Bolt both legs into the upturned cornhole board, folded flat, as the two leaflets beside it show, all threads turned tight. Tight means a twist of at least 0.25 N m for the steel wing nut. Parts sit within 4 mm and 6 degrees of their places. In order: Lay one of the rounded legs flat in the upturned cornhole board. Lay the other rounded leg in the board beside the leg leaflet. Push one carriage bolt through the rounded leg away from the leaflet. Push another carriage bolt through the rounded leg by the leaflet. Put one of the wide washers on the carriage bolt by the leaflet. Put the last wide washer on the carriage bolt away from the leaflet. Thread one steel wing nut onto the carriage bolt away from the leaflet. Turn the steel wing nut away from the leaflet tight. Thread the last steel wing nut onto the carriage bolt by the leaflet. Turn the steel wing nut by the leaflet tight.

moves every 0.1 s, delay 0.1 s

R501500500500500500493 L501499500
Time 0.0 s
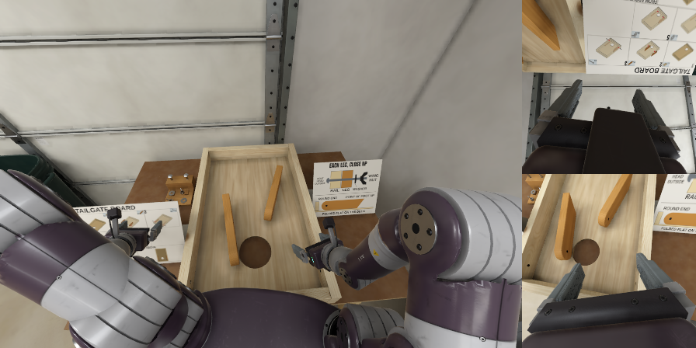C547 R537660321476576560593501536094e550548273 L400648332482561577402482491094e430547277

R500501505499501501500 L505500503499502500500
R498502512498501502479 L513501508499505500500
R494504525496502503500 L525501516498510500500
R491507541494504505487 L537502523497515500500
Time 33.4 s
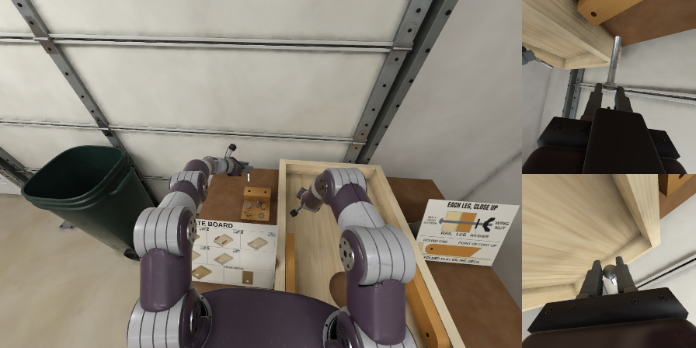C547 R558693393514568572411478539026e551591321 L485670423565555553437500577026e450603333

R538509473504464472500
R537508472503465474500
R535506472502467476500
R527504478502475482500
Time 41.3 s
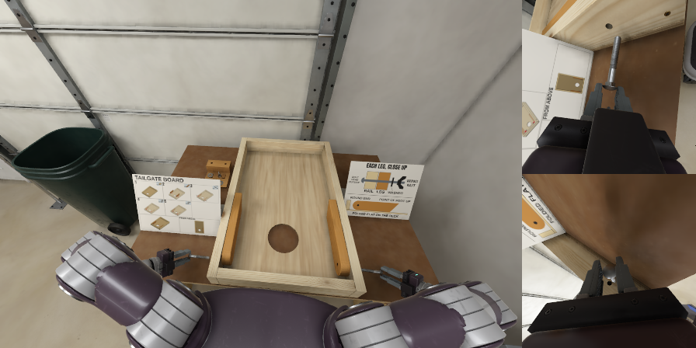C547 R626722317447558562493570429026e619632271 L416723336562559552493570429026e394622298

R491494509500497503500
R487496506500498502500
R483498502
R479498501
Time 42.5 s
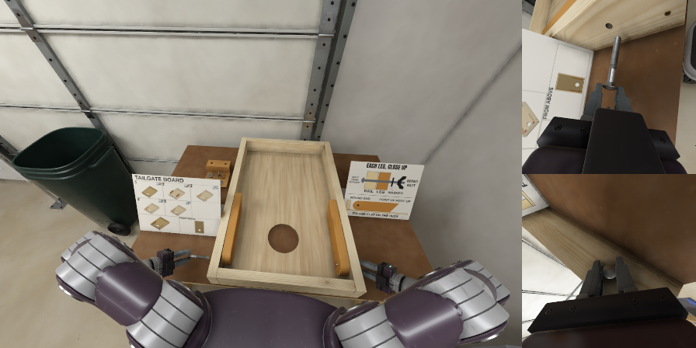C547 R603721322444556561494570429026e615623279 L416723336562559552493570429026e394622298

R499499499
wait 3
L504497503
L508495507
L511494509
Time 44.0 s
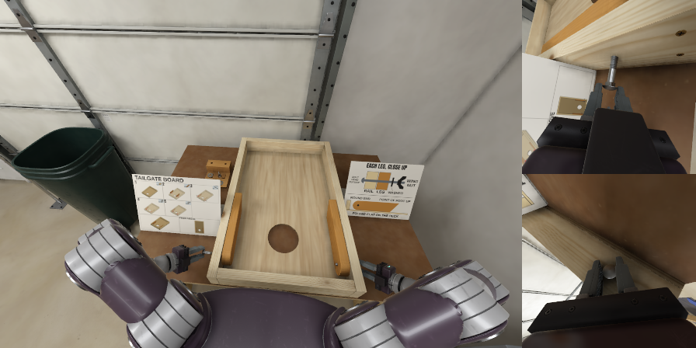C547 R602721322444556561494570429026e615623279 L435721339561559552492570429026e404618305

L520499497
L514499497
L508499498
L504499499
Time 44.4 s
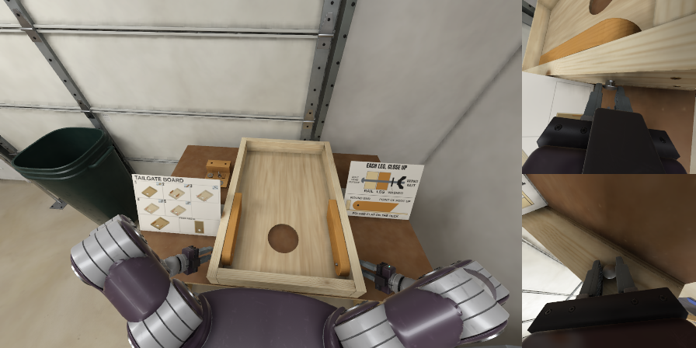C547 R602721322444556561494570429026e615623279 L443721338561559553493570429026e407618307

hold
hold
hold
hold
R500499500500500500510 L500499499500500500510
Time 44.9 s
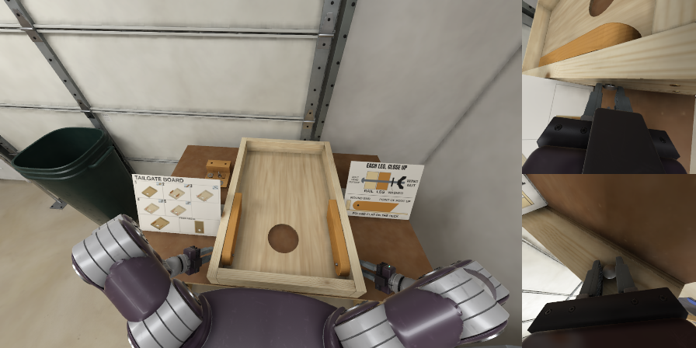C547 R602721322444556561494570429026e615623279 L443721338562559552493571429026e407618307

R500499500500500500509 L500499499500500500509
hold
hold
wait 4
R503498498500502499500 L496499499
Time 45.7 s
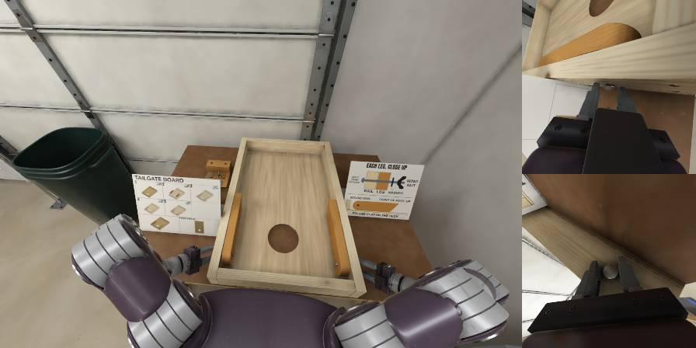C547 R602721322444556561494570429035e615623279 L443721338561559553493570429035e407618307

R509497497500505496500 L490497500
R511497497500506496465 L488497500501500500465
R506498498 L492498500
L497499500500500500500
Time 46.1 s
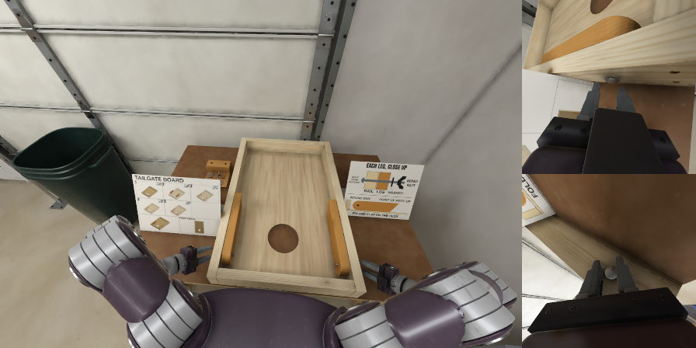C547 R606720322450558564492570430000e615621277 L440720338562558553493571430002e405618306

R500499500 L501500500
R497499500 L503500499
R494499500 L505499499
R494499500 L505499499
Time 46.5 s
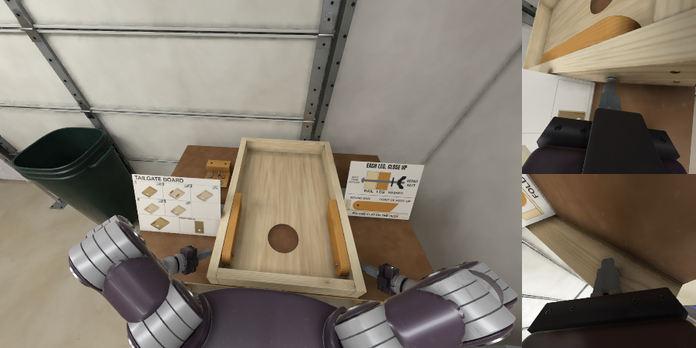C547 R605720322450558564492570429000e615620277 L441720338561559553493571430000e406617306

R494499500 L505500498
L504499498
R497500499 L503499499
R501497498 L499497499
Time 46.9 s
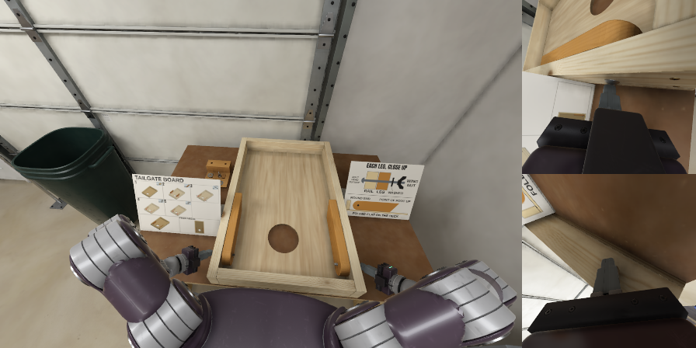C547 R604720322451559564492571430000e615620277 L442720338561559553493571430000e407617306

R506492497 L493492498
R513484496500499499500 L487483497
R518475496 L485473495500501499500
R518471504500496496500 L494467494500502498500
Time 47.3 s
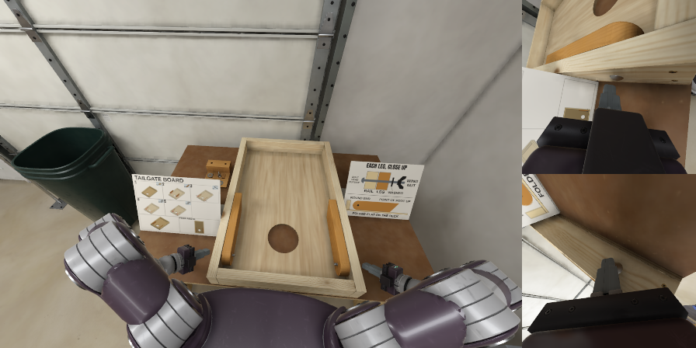C547 R608715321451559564493570429000e615617276 L438714337561559553493571430000e404614305

R515473518501491491500 L512463494500503497500
R513476533501486487500 L529464494500505496500
R512477543501484484500 L541469493499507495500
R510478547502483482500 L549479492498509495500e528485512
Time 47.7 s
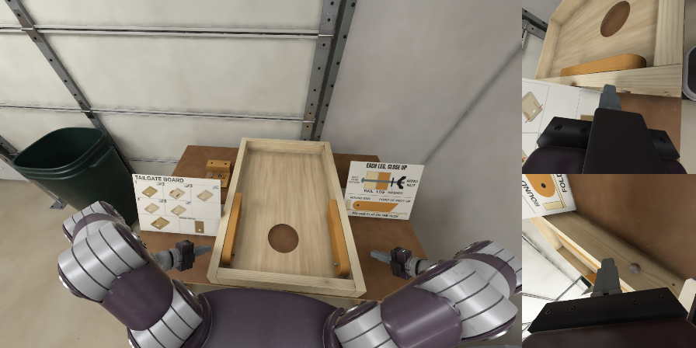C547 R615703331451567556515570430000e614606283 L446699335566557549492571430000e407599304

R509477548502483481500 L554491489498511496500
R509477546502484481500 L557498487499512497500
R508478542502486482500 L558502486500512499500
R506483533502489486500 L555503485501511500500
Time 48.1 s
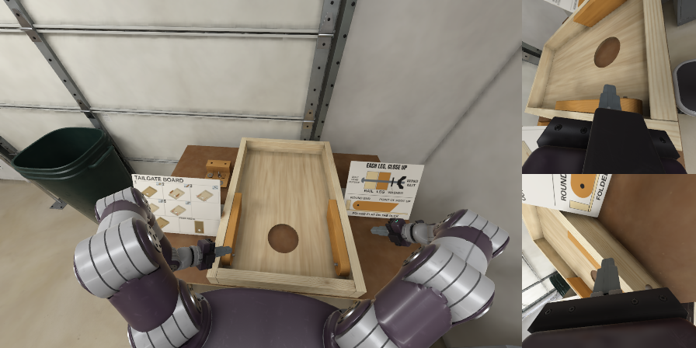C547 R619694352459579546551562441000e607598296 L470696330576555536483569430000e421596311

R504489520502493491500 L550502484503509500500
R502493510502496495500 L541501486504507501500
L527500490503504501500
L515500494502502500500
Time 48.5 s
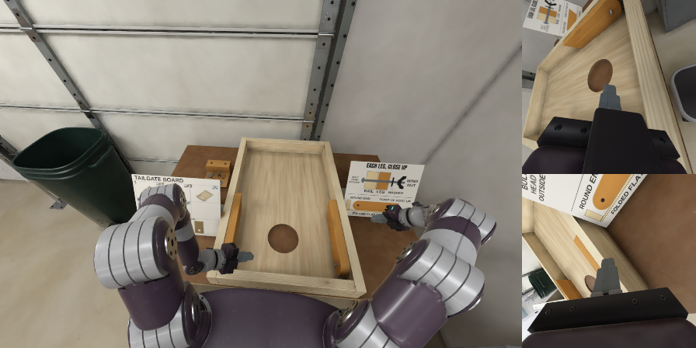C547 R621690360464582544564556448000e602595301 L491697324579555528473571435000e443597317

hold
hold
hold
hold
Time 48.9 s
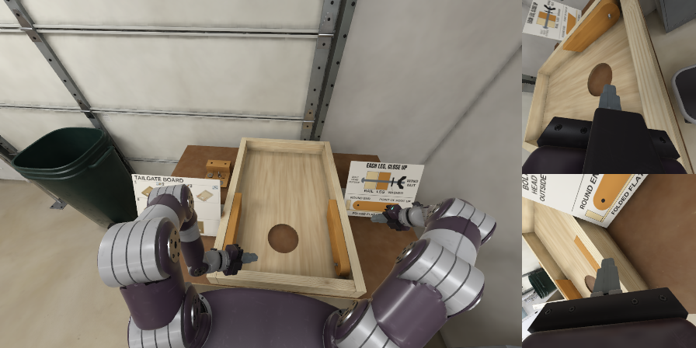C547 R621690360464582544564556448000e603595301 L493697324579554528473572436000e444598317

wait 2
B502502506
B505505516
B508508528
B511511539
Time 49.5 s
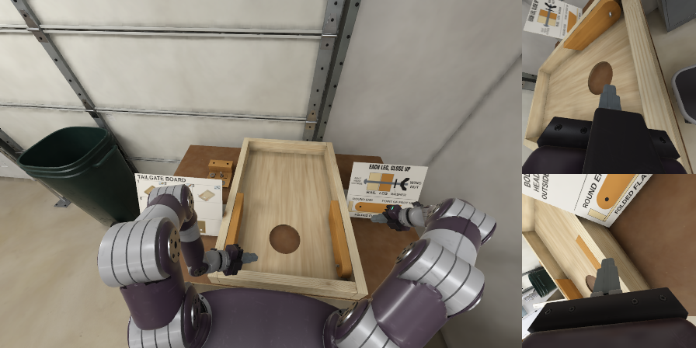C547 R620690361464582545564556448000e601595304 L492697324579554528473572436000e442598317

B514515549
B516518557
B518520564
B519522570
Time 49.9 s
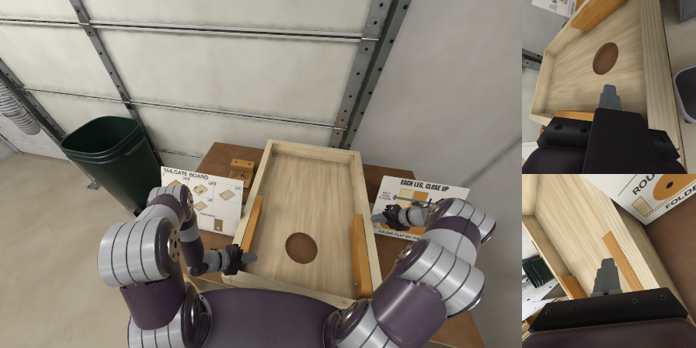C547 R620690360464582544564556448000e600595305 L492697324579554528473572436000e441598317

B520523574
B521523576
B522524576
B521524575
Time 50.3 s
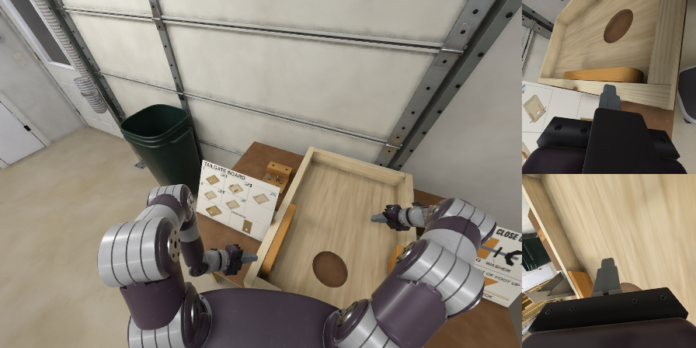C547 R621690360464582544564556448000e600595306 L492697324579554528473572436000e441598317

B519522571
L499499498 B518520566
B517518560
B515515551
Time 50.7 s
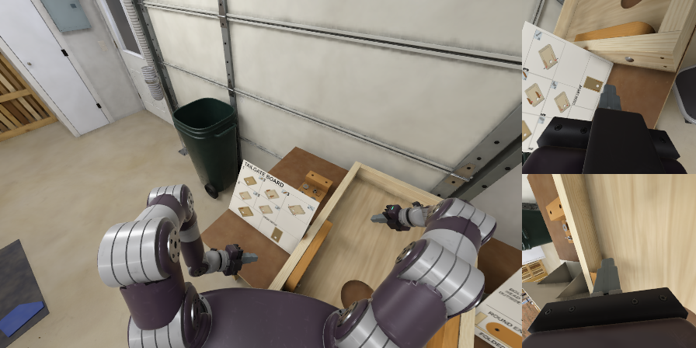C547 R621690360464582544564556447000e603595300 L493697323579554528473572436000e445598316

B512513542
B509510531
B505506520
hold
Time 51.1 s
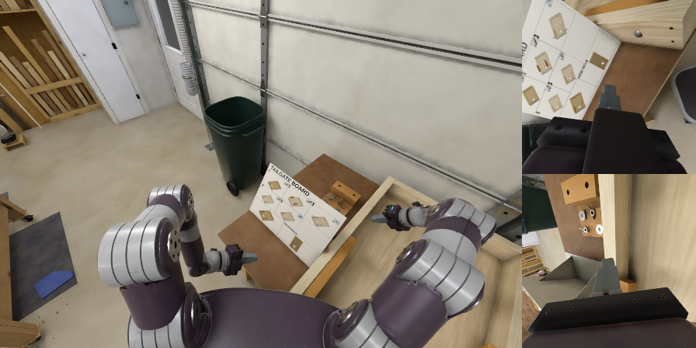C547 R621690360465582544564556447000e603595301 L493697323579554528473572436000e444598316

R501499498 L501499498500500500500
R501499499500500500500
hold
hold
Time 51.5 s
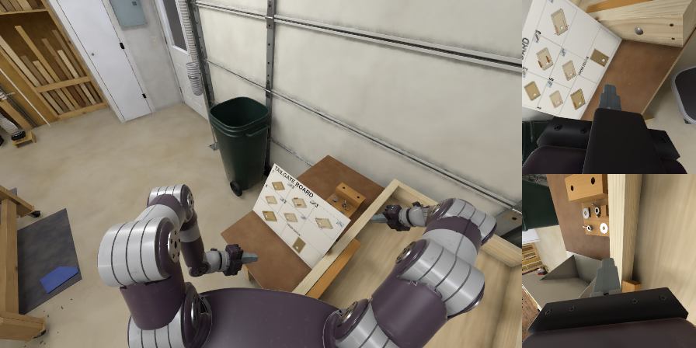C547 R621690361465582544564556447000e602595302 L493697324579554528473572436000e444598317

hold
hold
hold
hold
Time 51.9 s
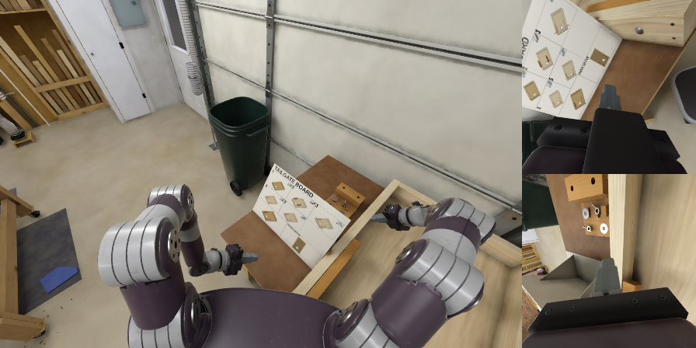C547 R621690360465582544564556447000e603595301 L493697324579554528473572436000e445598317

hold
R496501506501498498510
R493504514503496495526
R488509526507492491500
